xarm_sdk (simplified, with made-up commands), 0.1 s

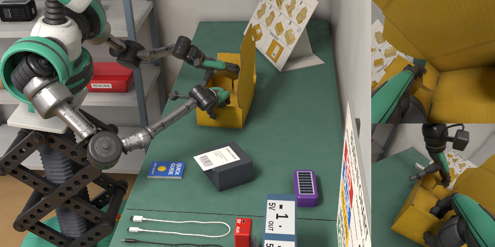R 535 41 54, 8 33 -94, 20 92 34, 22, tips 16 28 123, 24 65 125, 5 66 124, -10 42 59, -22 41 54. L 539 217 52, 12 4 -99, -89 -44 -13, 96, tips 15 36 106, 21 -130 107, 4 -130 108, -13 -131 104, -30 -124 84. Base. Camera 708 -1508 982, -15 84 -53, 99 13 -8
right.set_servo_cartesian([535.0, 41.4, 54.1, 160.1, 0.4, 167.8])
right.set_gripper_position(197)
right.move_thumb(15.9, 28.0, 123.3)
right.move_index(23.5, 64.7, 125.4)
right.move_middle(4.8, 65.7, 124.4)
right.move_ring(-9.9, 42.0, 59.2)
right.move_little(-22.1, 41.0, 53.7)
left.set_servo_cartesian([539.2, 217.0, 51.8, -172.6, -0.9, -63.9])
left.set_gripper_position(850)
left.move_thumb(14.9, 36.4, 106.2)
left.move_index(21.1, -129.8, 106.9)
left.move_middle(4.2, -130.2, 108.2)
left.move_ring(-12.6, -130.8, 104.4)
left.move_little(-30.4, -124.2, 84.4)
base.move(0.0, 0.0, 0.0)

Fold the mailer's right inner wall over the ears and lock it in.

right.set_servo_cartesian([537.0, 43.5, 46.7, 160.5, 0.5, 167.8])
right.set_gripper_position(59)
right.move_thumb(15.8, 34.4, 122.4)
right.move_index(23.7, 63.6, 125.3)
right.move_middle(5.8, 64.7, 124.4)
right.move_ring(-10.0, 42.2, 59.6)
right.move_little(-21.7, 41.0, 54.2)
left.set_servo_cartesian([538.2, 217.3, 38.8, -176.1, -0.3, -63.8])
left.move_thumb(15.1, 35.3, 106.4)
left.move_index(19.0, -109.2, 116.9)
left.move_middle(5.6, -129.6, 108.6)
left.move_ring(-12.9, -131.3, 104.1)
left.move_little(-30.4, -124.4, 83.5)
